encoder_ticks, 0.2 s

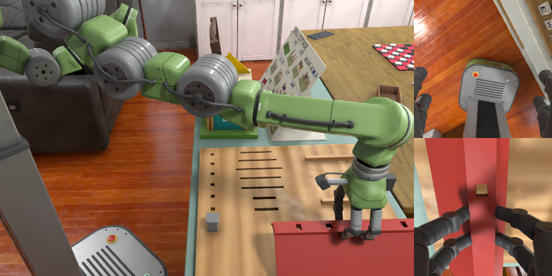R joints 66 43 30 19 144 112 33, 329 -736 117, 1 1 -100, 71 70 2, 26, tips 19 -21 146, 18 21 145, -18 21 146, -18 -21 146. L joints -13 -35 72 77 117 151 -130, 400 123 128, 0 0 -100, 17 -98 0, 126, tips 18 74 147, 18 -74 147, -18 -74 147, -18 74 147. Torso joints 702. Base. Camera -201 -877 679, 56 60 -57, 71 -70 -4
2794,2538,2384,2263,3691,3320,2428,26,19,-21,146,18,21,145,-18,21,146,-18,-21,146,1903,1649,2869,2925,3382,3771,566,126,18,74,147,18,-74,147,-18,-74,147,-18,74,147,702,0,0,2048

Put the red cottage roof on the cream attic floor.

2794,2536,2386,2264,3691,3320,2428,9,19,1,137,18,-9,131,-18,-10,132,-18,10,132,1903,1649,2869,2925,3382,3771,566,126,18,74,147,18,-74,147,-18,-74,147,-18,74,147,702,0,0,2048
